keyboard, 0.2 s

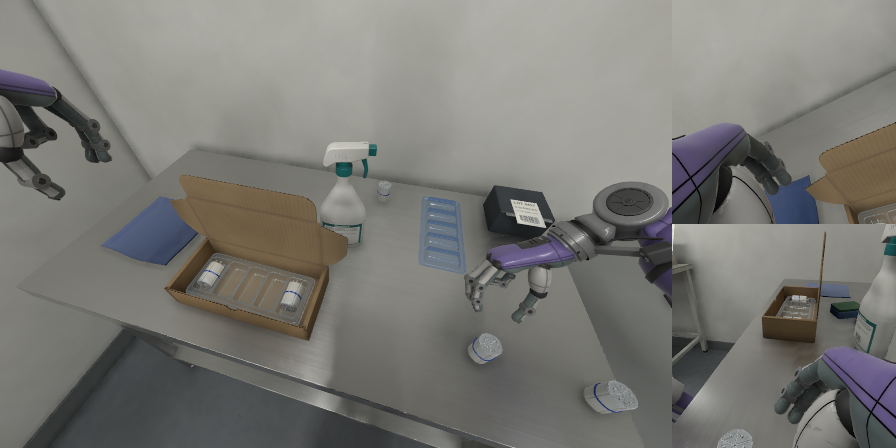R 274 405 183, -19 85 -50, -93 0 36, 46, tips 15 16 124, 24 78 125, 7 78 125, -10 40 66. L -320 177 258, 0 100 0, 0 0 -100, 59, tips 15 -9 124, 23 -83 125, 6 -84 125, -10 -40 66. Base. Head 0 47. Camera 497, 0 73 68, 100 0 0

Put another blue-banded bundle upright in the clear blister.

R> a7 f16 s17 z8
